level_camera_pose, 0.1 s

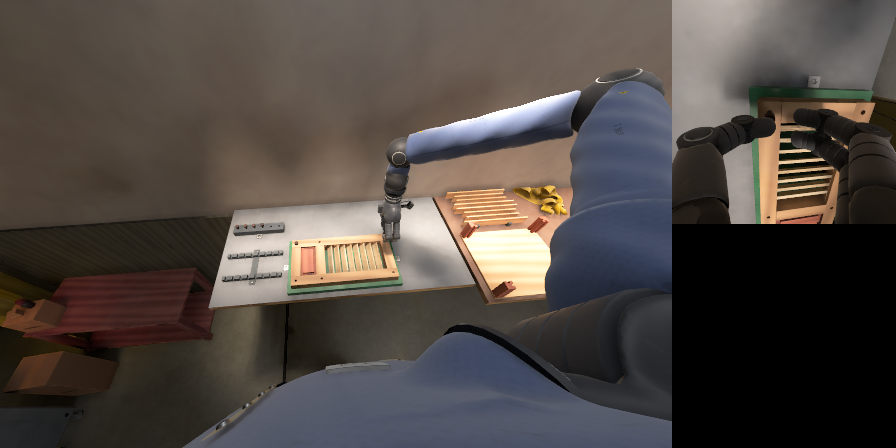R 208 753 559, 2 99 -15, 8 -15 -98, 19, tips 0 -21 158, 15 20 160, -15 20 160. Base. Head -15 50. Camera 845, 0 77 63, 100 0 0
R552688390502599485508485402019t500500500i500500500m500500500 B500500500 E500500

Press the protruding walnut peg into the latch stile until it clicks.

R552690388502599485508485401019i500501500
